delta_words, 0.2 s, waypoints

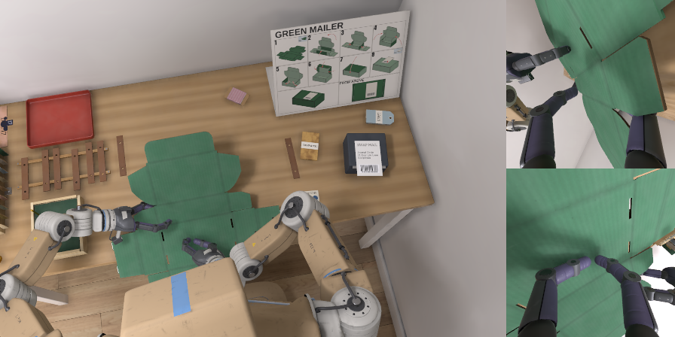R -174 1414 293, -48 67 57, -85 -52 -11, 5, tips 0 -8 140, 0 14 146. L -256 1354 353, 84 50 20, -47 48 74, 42, tips 0 31 146, 0 -28 146. Base. Camera 1438, 0 94 35, 100 0 0

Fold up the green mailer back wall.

R left 1 down 8 away 7 tipaway 0 open 18t500483508i500500500 L right 9 down 13 near 44 ccw 8 tipright 1 close 16t500493499i500499501 B501501500
